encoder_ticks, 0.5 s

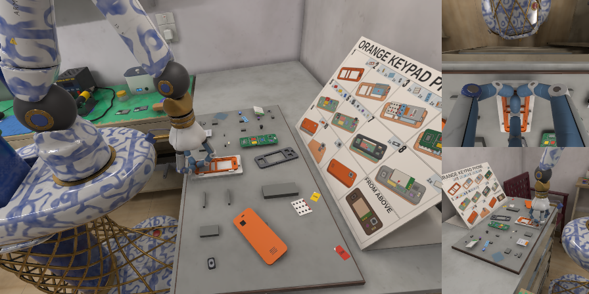R joints -5 17 -17 141 13 23 -74, 344 -53 30, 0 0 -100, 64 77 0, 8, tips 0 -12 133, 10 6 133, -11 6 132. Torso joints 455. Base. Camera 373 -513 453, 8 77 -63, 97 -21 -12
1995,2246,1859,3650,2195,2310,1210,8,0,-12,133,10,6,133,-11,6,132,455,0,0,2048

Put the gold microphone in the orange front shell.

1993,2243,1857,3650,2193,2313,1213,13,0,-15,132,13,7,133,-13,7,132,455,0,0,2048
